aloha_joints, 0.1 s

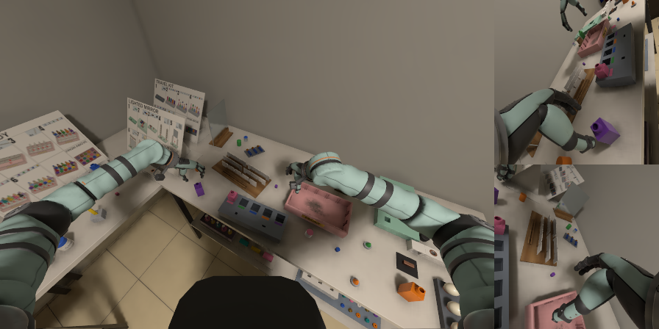R joints 40 51 -45 119 61 -91 81, 462 -169 182, 0 0 -100, 99 17 0, 72, tips 13 -3 105, 20 81 105, 6 82 105. L joints 45 51 -46 78 110 -66 -28, 526 225 124, 0 -1 -100, -42 91 -1, 50, tips 12 -8 104, 20 -70 106, 5 -71 105. Torso joints 342. Base. Head 0 45. Camera 95 1 672, 68 0 -74, 0 -100 0
[0.791, 0.883, -0.807, 1.355, 1.913, -1.148, -0.491, 0.62, 0.012, -0.008, 0.104, 0.020, -0.070, 0.106, 0.005, -0.071, 0.105, 0.698, 0.898, -0.792, 2.071, 1.068, -1.595, 1.419, 0.89, 0.013, -0.003, 0.105, 0.020, 0.081, 0.105, 0.006, 0.082, 0.105, 0.342, 0.000, 0.000, 0.000, 0.001, 0.786]

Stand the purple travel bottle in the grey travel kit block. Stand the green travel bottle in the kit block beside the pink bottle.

[0.780, 0.854, -0.813, 1.324, 1.889, -1.131, -0.516, 0.62, 0.012, -0.008, 0.104, 0.020, -0.070, 0.106, 0.005, -0.071, 0.105, 0.648, 0.978, -0.753, 2.052, 1.070, -1.490, 1.327, 0.63, 0.013, 0.008, 0.105, 0.020, 0.072, 0.105, 0.006, 0.071, 0.105, 0.342, 0.000, 0.000, 0.000, 0.002, 0.786]
